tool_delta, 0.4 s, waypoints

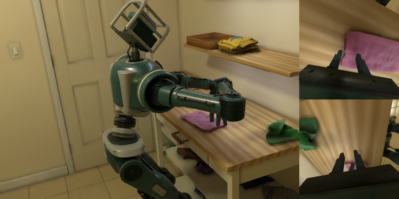R 318 627 1362, 18 95 24, -90 26 -34, 29. L 284 702 1526, -4 100 8, -44 -9 89, 43. Base. Camera 1524, -3 33 94, 100 9 0

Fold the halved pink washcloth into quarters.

L500496524499500500500 B500500500
